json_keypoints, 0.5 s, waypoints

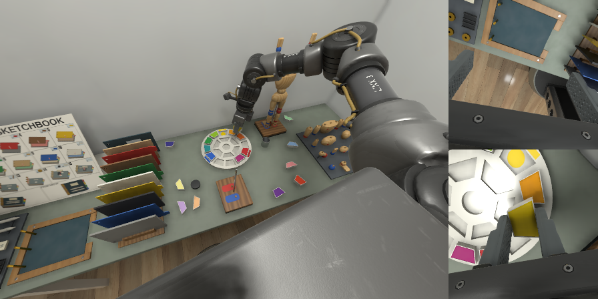R 586 -314 79, 12 12 -99, 70 -71 0, 29. L 456 439 310, 0 0 -100, 0 -100 0, 110. Base. Head -25 53. Camera 118 -31 637, 54 -25 -80, -42 -91 0
{"right": {"points": [572.0, -328.6, 197.7, 569.2, -296.5, 79.5, 603.5, -331.5, 79.3]}, "left": {"points": [456.0, 439.4, 429.8, 456.0, 374.5, 309.7, 456.0, 504.5, 309.9]}, "base": [0.0, 0.0, 0.000], "head": [-0.434, 0.927]}

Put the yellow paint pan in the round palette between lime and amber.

{"right": {"points": [632.2, -287.6, 168.6, 616.6, -262.0, 50.3, 659.2, -273.7, 50.4]}, "left": {"points": [455.9, 439.6, 429.7, 455.9, 374.7, 309.7, 455.9, 504.7, 309.7]}, "head": [-0.433, 0.927]}
